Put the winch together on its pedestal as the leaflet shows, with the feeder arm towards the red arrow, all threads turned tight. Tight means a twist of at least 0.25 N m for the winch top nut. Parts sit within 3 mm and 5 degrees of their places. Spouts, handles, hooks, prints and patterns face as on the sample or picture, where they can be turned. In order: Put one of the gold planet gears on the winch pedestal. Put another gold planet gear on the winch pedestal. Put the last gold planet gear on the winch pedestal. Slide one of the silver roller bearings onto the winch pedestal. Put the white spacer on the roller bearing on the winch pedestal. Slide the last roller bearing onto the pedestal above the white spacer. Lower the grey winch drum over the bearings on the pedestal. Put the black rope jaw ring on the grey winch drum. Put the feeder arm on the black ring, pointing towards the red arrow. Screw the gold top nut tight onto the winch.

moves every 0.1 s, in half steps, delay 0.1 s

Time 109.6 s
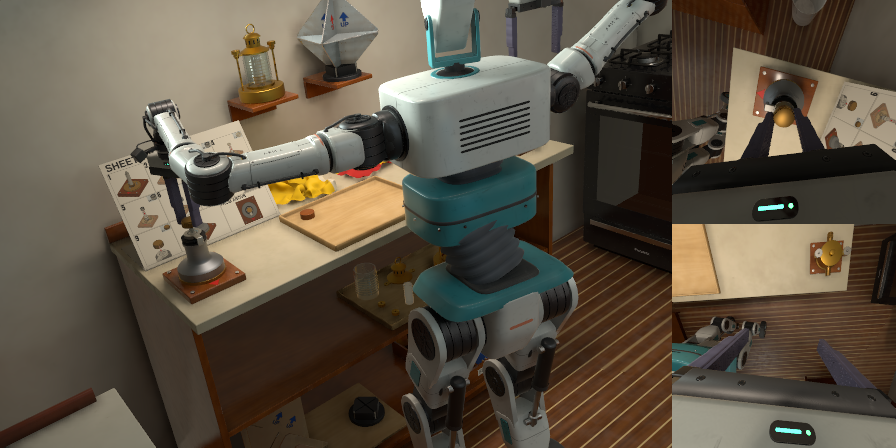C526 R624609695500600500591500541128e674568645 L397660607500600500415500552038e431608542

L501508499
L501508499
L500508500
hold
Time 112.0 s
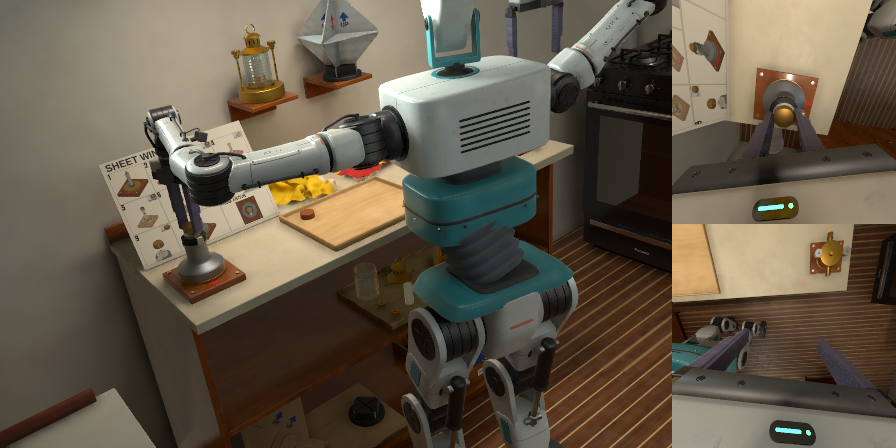C526 R624609694500600500591500541128e674568645 L396662607500600500567500426038e432608541

L501502501500606500500
L501502501500606500500
L503502500499606499500
L503502500499606499500
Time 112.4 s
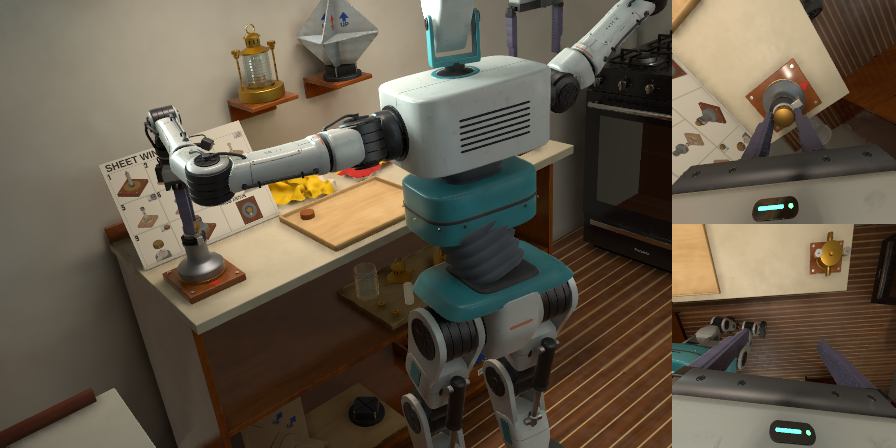C526 R624609694500600500591500541128e674568645 L396662607499600500494500400038e432608541

L501502501500600500500
L501502501500562500500
L501502501500522500500
hold
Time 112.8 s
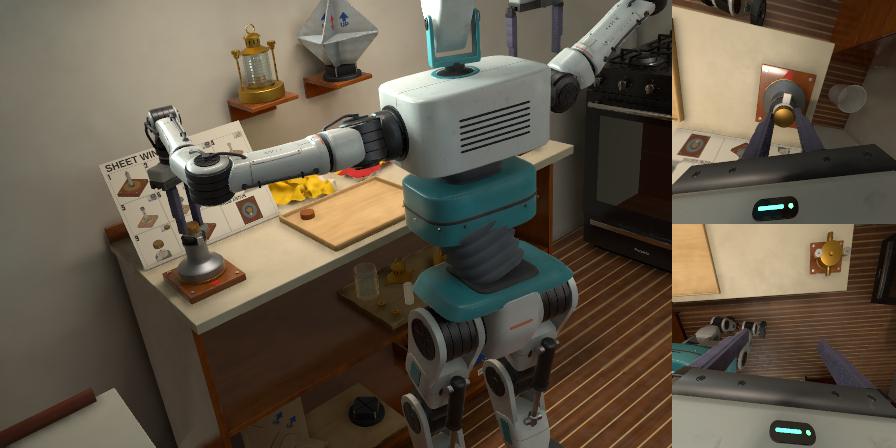C526 R624609694500600500591500541128e674568645 L396662607500600500442500419038e432608541

hold
L500500500
hold
hold
hold
L500500500500500500511
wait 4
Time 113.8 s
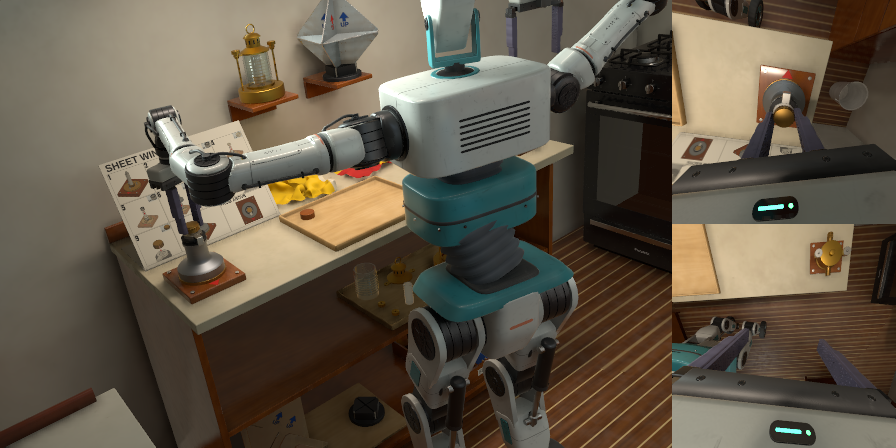C526 R624609695500600500591500541128e674568645 L396662607500600500440500420038e432608541

hold
L500500500500496500500
L500502500500464500500
L501502501500422500500
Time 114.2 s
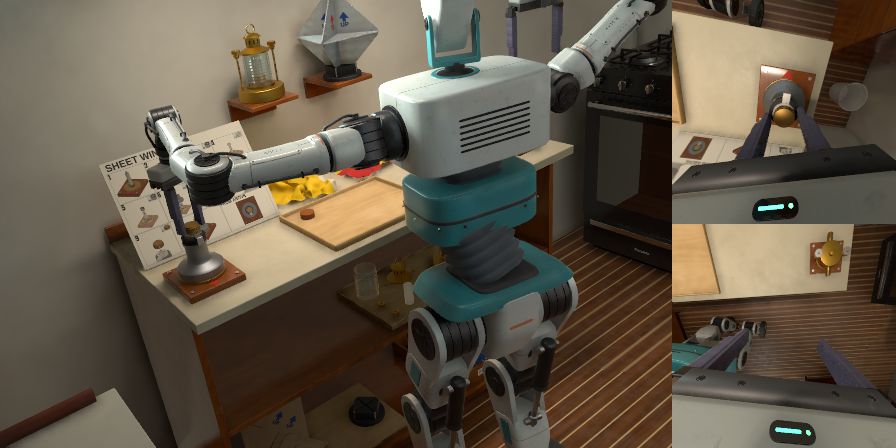C526 R624609695500600500591500541128e674568645 L396662607500600500449500414049e432608541

L501502501500400500500
L500502500500394500500
L500500500500394500500
L500498500501394499500
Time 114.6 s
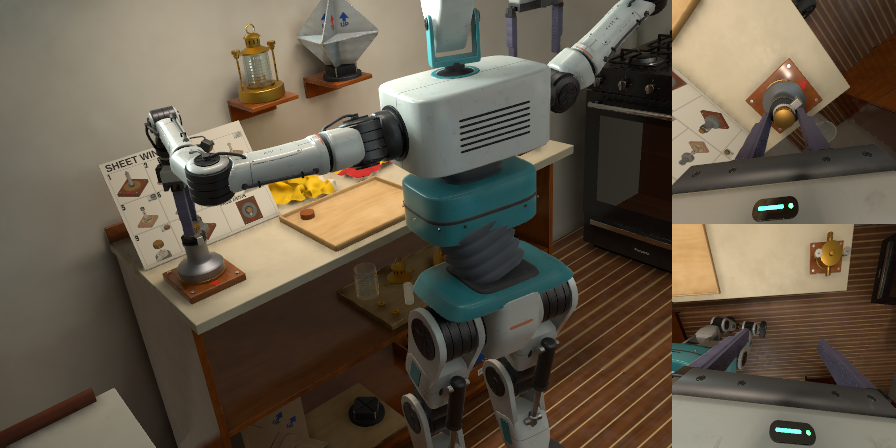C526 R624609695500600500591500541128e674568645 L397663607500600500515500401049e432608541

L500500500500394500500
L500500500500392500500
L500500500500392500500
L500500500500394500500
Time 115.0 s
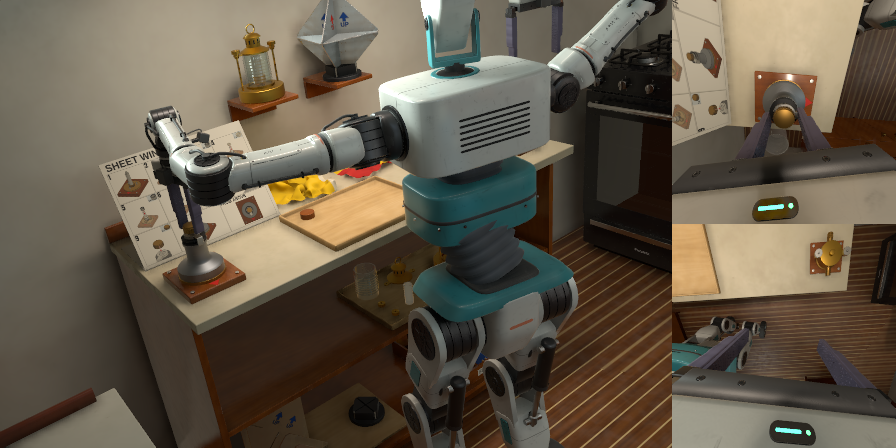C526 R624609695500600500591500541128e674568645 L397662607500600500587500451049e432607541

L500500500500394500500
L500500500500394500500
L500500500500394500500
L500498500500394500500
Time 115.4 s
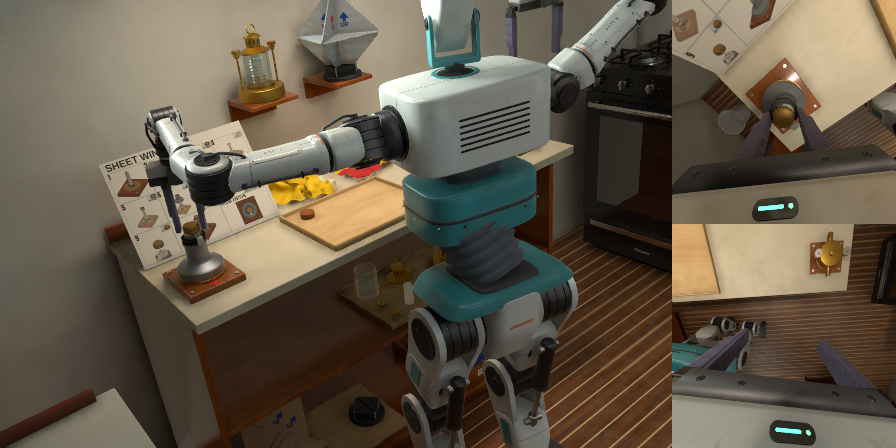C526 R624609695500600500591500541128e674568645 L397662607500600500596500529049e432607541

L500498500500394500500
L501500499501394499500
L501502499501394499500
L500500500500392500500
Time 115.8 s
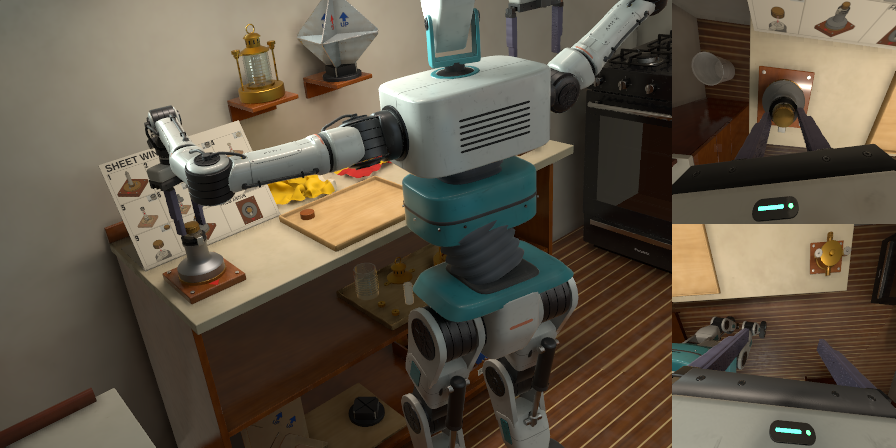C526 R624609694500600500591500541128e674568645 L397662606500600500546500589049e432607541

L499498501500392500500
L500500500500394500500
L500500500500394500500
L500500500500394500500
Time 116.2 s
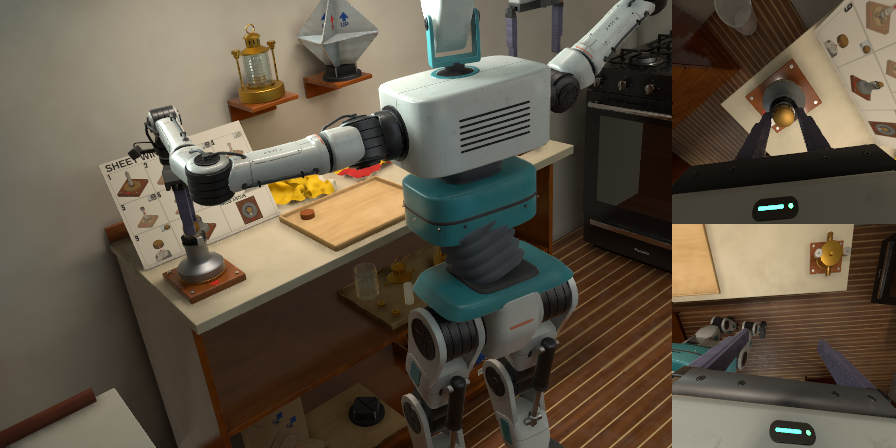C526 R624609695500600500591500541128e674568645 L397662607500600500477500597049e432607541

L500500500500394500500
L500500500500394500500
L500500500501394499500
L500500500501396499500
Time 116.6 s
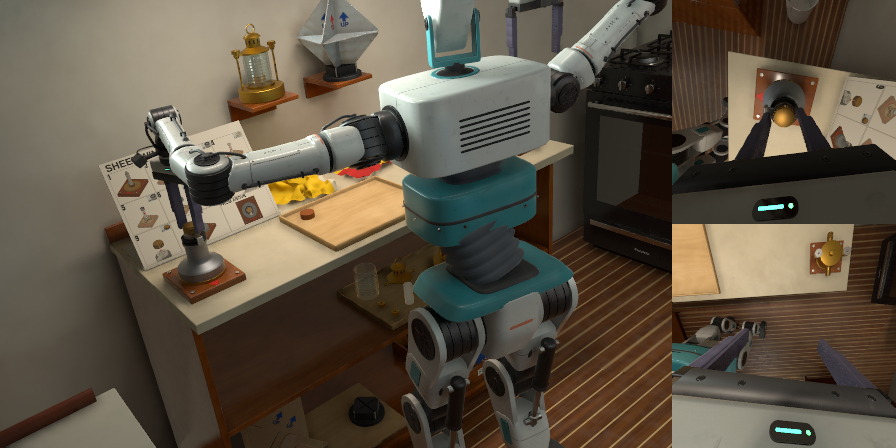C526 R624609695500600500591500541128e674568645 L397662607500600500409500542049e432607541

L500500500500430500500
L500500500500472500500
hold
hold
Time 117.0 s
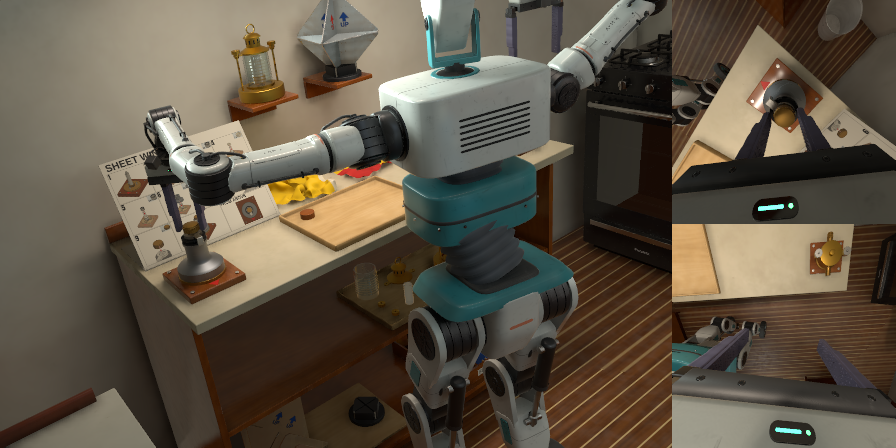C526 R624609695500600500591500541128e674568645 L397662607500600500401500511049e432607541

L500500500500500500460
L500500500500500500460
L500500500500502500460
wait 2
L503500500500500500490
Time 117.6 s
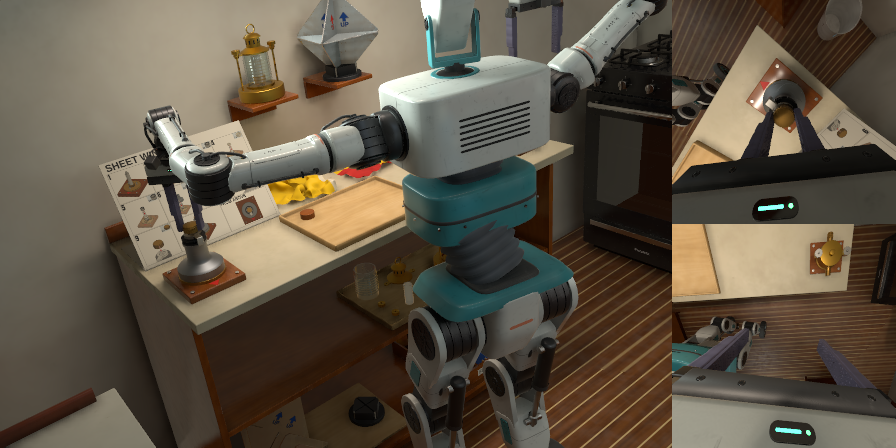C526 R624609695500600500591500541128e674568645 L396662607500600500401500512038e432607541

L503500500500516500490
L503500500500558500490
L503500500500592500500
L503500500500606500500
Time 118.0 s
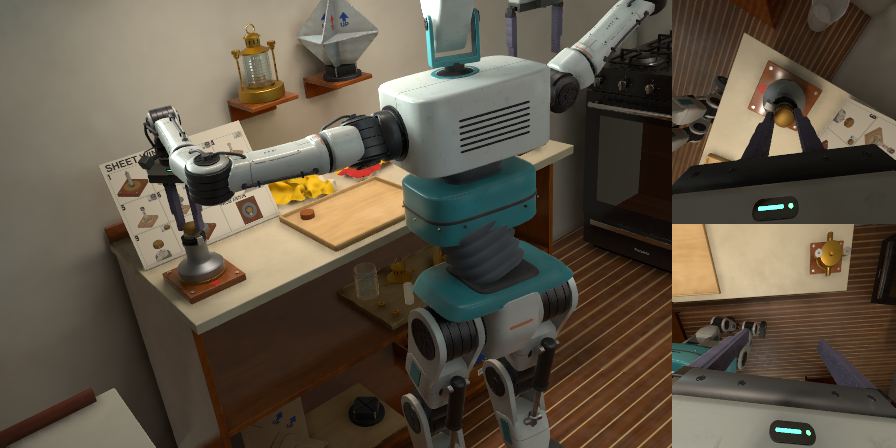C526 R624609695500600500591500541128e674568645 L396662607500600500408500539038e432607541

L501500501500608500500
L501500501500608500500
L501500501500608500500
L501500501500606500500
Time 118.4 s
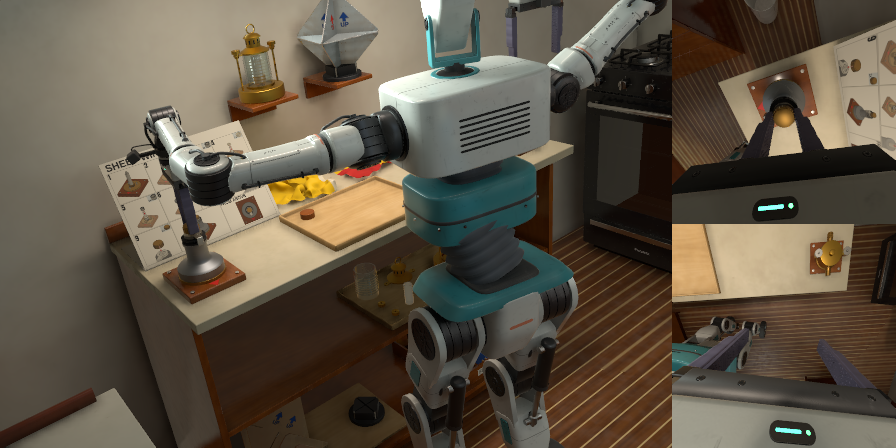C526 R624609694500600500591500541128e674568645 L397662607500600500474500597038e431607541

L501500501500606500500
L501500501500608500500
L501500501500608500500
L501500501500606500500
